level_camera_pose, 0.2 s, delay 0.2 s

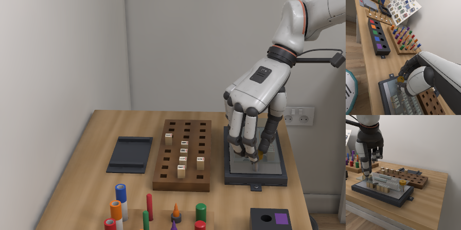R 174 565 969, -1 100 0, -78 -1 -62, 18, tips 21 48 176, 34 89 178, 8 86 177, -14 57 89, -30 56 80. Base. Camera 642, -1 44 90, 100 2 0
R543641492499600500422499438018t500500500i500500500m500500500r500500500l500500500 B500500500

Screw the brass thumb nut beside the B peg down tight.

R543641492498600501411499454003t502518494i498489497m500493497r500501493l500502495
